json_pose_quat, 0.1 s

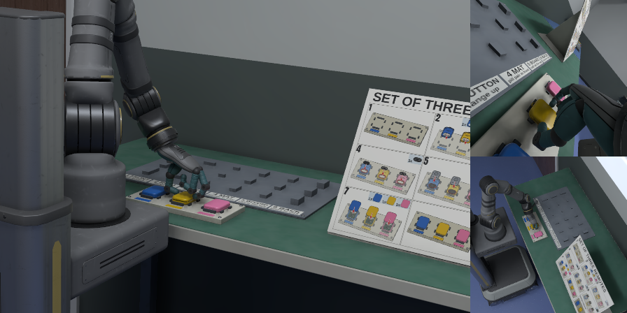R 323 -42 13, 0 1 -100, 0 -100 -1, 21, tips 14 16 91, 14 61 91, 5 38 53. Base. Camera -993 -824 503, 86 44 -25, 47 -88 6
{"arm": {"position": [0.323, -0.042, 0.013], "rotation": [0.003, -1.000, -0.001, -0.001], "gripper": 0.021, "thumb": [0.014, 0.016, 0.091], "index": [0.014, 0.061, 0.091], "middle": [0.005, 0.038, 0.053]}, "base": [0.000, 0.000, 0.000]}

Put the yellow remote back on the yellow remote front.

{"arm": {"position": [0.323, -0.042, 0.012], "gripper": 0.023, "thumb": [0.014, 0.014, 0.091], "index": [0.014, 0.063, 0.091]}}
